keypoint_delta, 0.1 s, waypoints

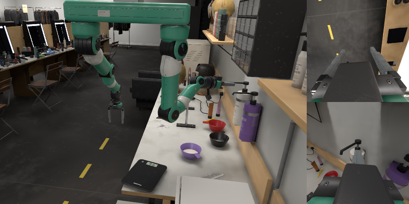R 457 362 1305, 90 14 42, 42 3 -91, 0. L -241 722 1543, 0 100 0, 99 0 -14, 80. Base. Camera 782, 1 35 94, 100 -3 0

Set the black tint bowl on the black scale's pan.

R494581490488536505492539497 L500500500500501500500501500 B500500500
